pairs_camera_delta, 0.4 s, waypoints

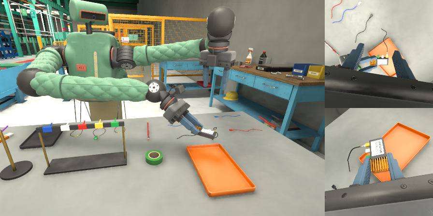R 124 73 596, 73 66 -17, -47 32 -82, 33. L 195 -86 623, 5 90 44, 75 26 -61, 61. Camera 1209, 2 -93 -37

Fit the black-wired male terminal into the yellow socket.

R: position x=+13 y=+72 z=+2 rotation rx=+0.1 ry=-6.0 rz=-2.6 grip=-10 | L: position x=+4 y=-4 z=-1 rotation rx=+0.0 ry=+0.0 rz=-0.2
